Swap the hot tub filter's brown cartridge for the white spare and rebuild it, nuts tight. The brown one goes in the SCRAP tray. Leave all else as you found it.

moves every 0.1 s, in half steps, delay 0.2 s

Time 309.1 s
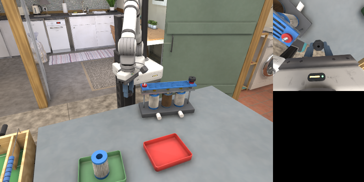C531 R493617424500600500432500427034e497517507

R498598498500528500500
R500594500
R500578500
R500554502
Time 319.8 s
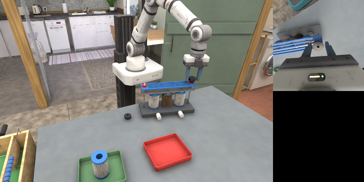C531 R576606448500600500599500484046e529513521

R500500500500614500500
R500500500498614500500
R500500500498612500500
R500498500500612500500
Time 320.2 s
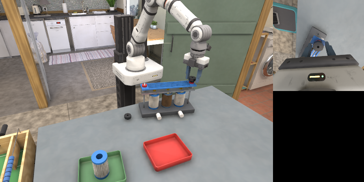C531 R576606447500600500552500415046e529513521

R500498500500614500500
R500500500500614500500
R500500502500614500500
R498500500500614500500
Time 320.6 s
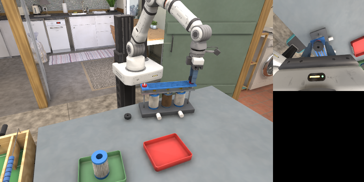C531 R576606447500600500470500405046e529513521

R498500500500614500500
R500500500500614500500
R500500500500614500500
R500498500500614500500
